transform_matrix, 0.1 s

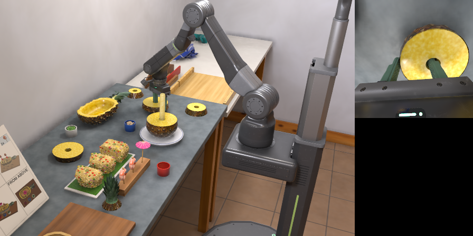R 568 -168 887, -3 2 -100, 86 -50 -4, 58. Base. Camera -130 1545 1807, 29 -83 -47, -93 -35 4
matrix: 0.503 0.863 -0.035 0.568 0.864 -0.503 0.018 -0.168 -0.002 -0.039 -0.999 0.887; gripper: 0.058
base: 0.000 0.000 0.000

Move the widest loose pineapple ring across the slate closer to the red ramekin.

matrix: 0.503 0.864 -0.030 0.559 0.864 -0.503 0.016 -0.166 -0.002 -0.034 -0.999 0.898; gripper: 0.048
